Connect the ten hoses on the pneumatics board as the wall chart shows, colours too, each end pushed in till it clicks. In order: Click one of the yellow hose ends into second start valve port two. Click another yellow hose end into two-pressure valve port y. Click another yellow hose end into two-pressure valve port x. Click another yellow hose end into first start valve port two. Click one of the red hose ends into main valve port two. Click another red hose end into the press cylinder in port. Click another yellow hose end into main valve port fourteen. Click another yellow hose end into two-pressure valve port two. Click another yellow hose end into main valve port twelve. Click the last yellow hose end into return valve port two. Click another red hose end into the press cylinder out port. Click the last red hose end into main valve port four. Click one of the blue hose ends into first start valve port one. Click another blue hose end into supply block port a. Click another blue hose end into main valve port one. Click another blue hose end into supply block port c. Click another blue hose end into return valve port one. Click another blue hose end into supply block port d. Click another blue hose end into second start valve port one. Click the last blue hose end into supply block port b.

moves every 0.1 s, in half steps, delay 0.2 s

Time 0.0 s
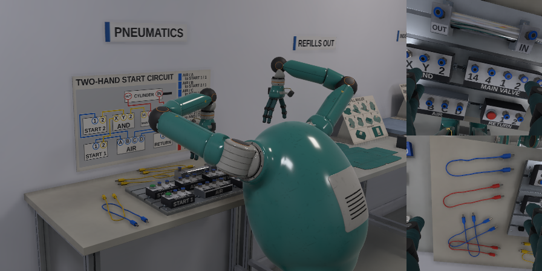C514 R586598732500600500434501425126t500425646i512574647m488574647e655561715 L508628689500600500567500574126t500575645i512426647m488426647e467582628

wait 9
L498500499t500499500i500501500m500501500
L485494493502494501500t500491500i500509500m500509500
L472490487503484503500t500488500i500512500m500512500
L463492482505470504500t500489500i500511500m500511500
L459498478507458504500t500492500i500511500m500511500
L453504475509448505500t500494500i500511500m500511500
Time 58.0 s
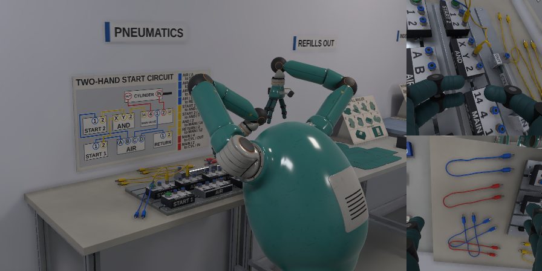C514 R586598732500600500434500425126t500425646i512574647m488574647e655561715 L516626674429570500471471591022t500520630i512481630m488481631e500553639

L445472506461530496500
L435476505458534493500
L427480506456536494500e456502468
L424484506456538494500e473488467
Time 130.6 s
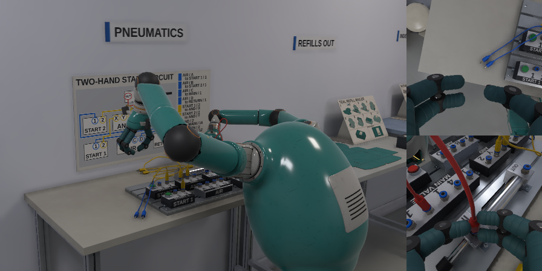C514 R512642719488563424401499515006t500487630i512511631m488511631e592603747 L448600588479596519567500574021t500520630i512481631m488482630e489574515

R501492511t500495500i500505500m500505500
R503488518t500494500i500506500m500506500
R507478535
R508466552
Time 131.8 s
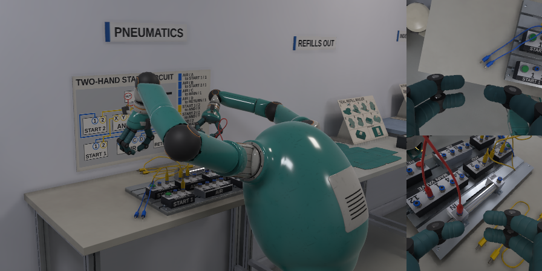C514 R507620733481568430403478505021t500480629i512518631m488518631e587594745 L449600588479596519567500574021t500520630i512481631m488482630e489573515

R412482480530476544500e453490481
R410492479533476544500e452492480
R411504482535474543500e453498478
R411504482537474542500
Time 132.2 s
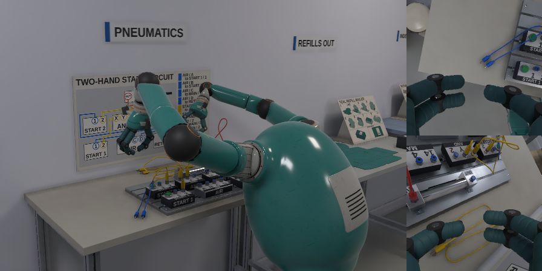C514 R489616729469574441416449480021t500480629i512518631m488518631e577591741 L448600588479596519567500574021t500520630i512481631m488482630e489573515

R413520481538474538500
R412518480541472538500
R415532483541474535500
R418540482542474534500
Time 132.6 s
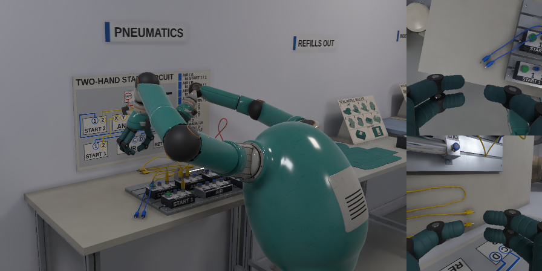C514 R469618725456578455442437448021t500480629i512518631m488518631e566591736 L448600588479596519567500574021t500520630i512481631m488482630e489573515

R425550483545472530500
R432558484546472526500
R441566486545474525500e476522482
R452570488543476524500
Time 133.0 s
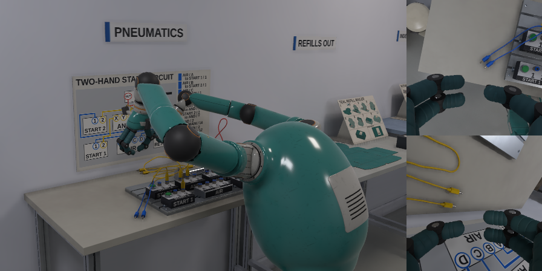C514 R451627722446579470470449420021t500480629i512518631m488518631e556595730 L448600588479596519567500574021t500520630i512481631m488482630e489573515

R467570493540480518500
R478568495535482514500
R488564495523488509500
R494554498512494505500
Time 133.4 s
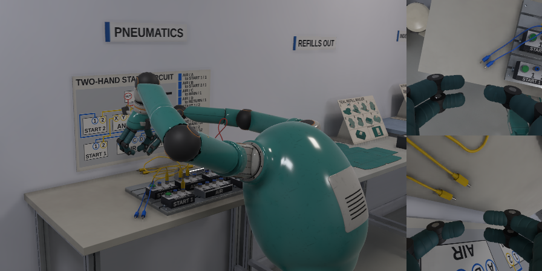C514 R442642720439577484491474404021t500480629i512518631m488518631e552600727 L448600588479596519567500574021t500520630i512481631m488482630e489573515

R497532500
hold
hold
hold
